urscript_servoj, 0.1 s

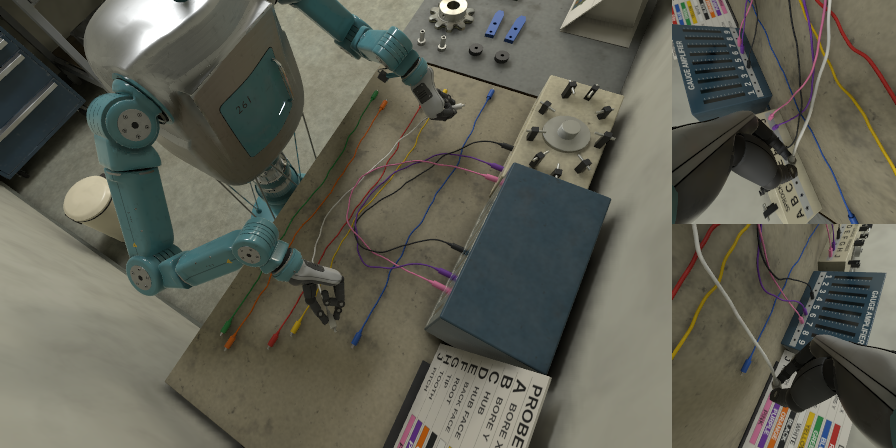R joints 25 44 -19 122 21 -76 -37, 526 -336 121, 49 -61 -62, 64 74 -22, 2, tips 13 34 124, 16 58 126, 6 45 63. L joints 26 27 -24 122 6 -85 -39, 524 260 107, 48 62 -63, -65 73 22, 1, tips 13 -35 124, 16 -57 125, 7 -45 62. Torso joints 333. Base. Camera 660 -356 821, -30 26 -92, 85 51 -13
servoj([0.4435, 0.7621, -0.3329, 2.1213, 0.3749, -1.3309, -0.6446]) # right
rq_move(250) # right
set_thumb([0.013, 0.034, 0.124]) # right
set_index([0.016, 0.058, 0.126]) # right
set_middle([0.006, 0.045, 0.063]) # right
servoj([0.4621, 0.4647, -0.4121, 2.1231, 0.1116, -1.4810, -0.6882]) # left
rq_move(251) # left
set_thumb([0.013, -0.035, 0.124]) # left
set_index([0.016, -0.057, 0.125]) # left
set_middle([0.007, -0.045, 0.062]) # left
set_torso([0.333])
set_base([0.000, 0.000, 0.0000])

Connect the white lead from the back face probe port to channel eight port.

servoj([0.5845, 0.6997, -0.4475, 2.0168, 0.4542, -1.3181, -0.7809]) # right
rq_move(254) # right
set_thumb([0.015, 0.047, 0.120]) # right
set_index([0.018, 0.045, 0.121]) # right
servoj([0.5364, 0.5252, -0.4010, 1.9994, 0.3125, -1.3708, -0.8486]) # left
rq_move(254) # left
set_thumb([0.015, -0.049, 0.120]) # left
set_index([0.018, -0.043, 0.120]) # left
set_middle([0.007, -0.045, 0.063]) # left
set_base([0.000, 0.000, 0.0002])
